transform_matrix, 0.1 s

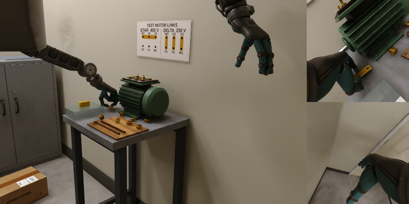R 629 -68 286, 3 3 -100, -7 -100 -3, 96, tips 15 -12 123, 21 106 124, 4 106 125, -13 107 122. L 425 619 5, 0 1 -100, -100 -7 0, 6, tips 18 -30 108, 18 -58 109, 6 -43 67, -10 -41 59. Base. Camera 31 -580 370, 46 85 -26, 88 -47 2
right matrix: 0.997 -0.069 0.034 0.629 -0.070 -0.997 0.028 -0.068 0.032 -0.031 -0.999 0.286; gripper: 0.096; thumb: 0.015 -0.012 0.123; index: 0.021 0.106 0.124; middle: 0.004 0.106 0.125; ring: -0.013 0.107 0.122
left matrix: 0.069 -0.998 0.003 0.425 -0.998 -0.069 0.010 0.619 -0.009 -0.004 -1.000 0.005; gripper: 0.006; thumb: 0.018 -0.030 0.108; index: 0.018 -0.058 0.109; middle: 0.006 -0.043 0.067; ring: -0.010 -0.041 0.059
base: 0.000 0.000 0.000

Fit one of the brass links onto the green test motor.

right matrix: 0.997 -0.069 0.034 0.629 -0.070 -0.997 0.028 -0.068 0.032 -0.030 -0.999 0.286
left matrix: 0.071 -0.997 0.004 0.423 -0.997 -0.071 0.009 0.628 -0.008 -0.005 -1.000 0.019; gripper: 0.000; thumb: 0.019 -0.039 0.101; index: 0.021 -0.045 0.101; middle: 0.006 -0.043 0.064; ring: -0.010 -0.041 0.057
